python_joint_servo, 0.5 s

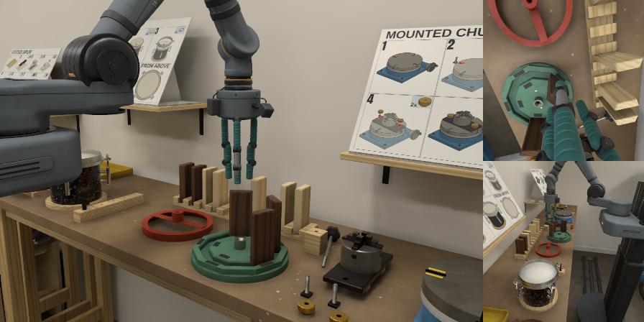R joints 25 -12 29 122 -9 34 -142, 512 -138 169, 1 -1 -100, 85 53 0, 42. Torso joints 876. Base. Camera -251 -704 414, 79 58 -22, 59 -81 1
arm.servo_j([0.434, -0.212, 0.500, 2.122, -0.164, 0.589, -2.485])
arm.gripper.move(0.042)
torso.move(0.876)
base.move(0.000, 0.000, 0.000)

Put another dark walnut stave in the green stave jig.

arm.servo_j([0.088, -0.018, 0.569, 1.923, -0.215, 0.767, -1.544])
